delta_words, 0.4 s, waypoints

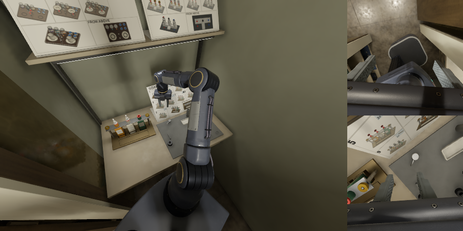R -70 577 615, 0 100 0, 100 0 -9, 44. L -411 389 -214, 0 100 0, -19 0 98, 110. Base. Head -45 48. Camera 779, 0 75 66, 100 0 0

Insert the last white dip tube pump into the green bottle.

R right 139 down 16 away 53 tipaway 0 L right 0 B500500500
